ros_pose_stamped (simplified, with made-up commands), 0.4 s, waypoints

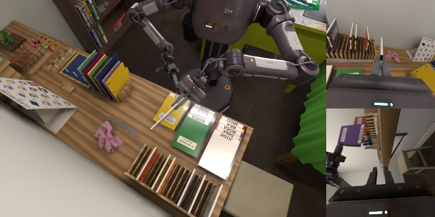R 362 -133 7, 78 62 0, 0 0 -100, 20. L 623 -33 279, 77 -46 -44, -36 -89 28, 6. Base. Camera 929 99 950, -37 -23 -90, -40 92 -8
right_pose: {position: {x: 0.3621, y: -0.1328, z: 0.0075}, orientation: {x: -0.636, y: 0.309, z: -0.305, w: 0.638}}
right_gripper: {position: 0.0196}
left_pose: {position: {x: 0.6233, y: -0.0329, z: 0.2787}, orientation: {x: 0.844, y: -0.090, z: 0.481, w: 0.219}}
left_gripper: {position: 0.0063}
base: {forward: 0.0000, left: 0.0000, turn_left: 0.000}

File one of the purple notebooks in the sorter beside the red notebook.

right_pose: {position: {x: 0.3630, y: -0.1334, z: 0.0081}, orientation: {x: -0.636, y: 0.308, z: -0.306, w: 0.639}}
left_pose: {position: {x: 0.6362, y: -0.0426, z: 0.2827}, orientation: {x: 0.809, y: -0.063, z: 0.573, w: 0.114}}
left_gripper: {position: 0.0003}
base: {forward: -0.0003, left: -0.0001, turn_left: 0.000}
